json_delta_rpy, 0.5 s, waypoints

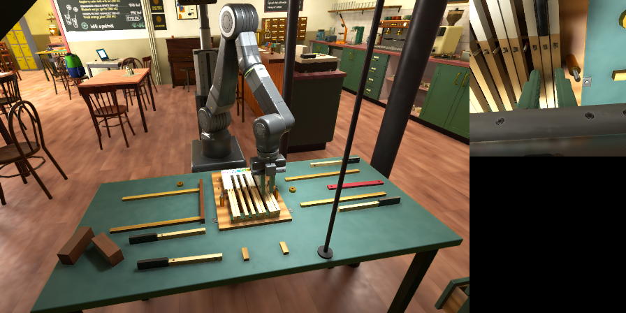R 478 137 810, 7 0 -100, 0 100 0, 19. Base. Camera 1131 -67 1323, -86 13 -49, 16 99 -3

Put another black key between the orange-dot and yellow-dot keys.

{"arm": {"position": {"x": 0.5, "y": -0.1, "z": -0.3}, "rotation": {"roll": 0.0, "pitch": 0.1, "yaw": 0.0}, "grip": 0.12}}
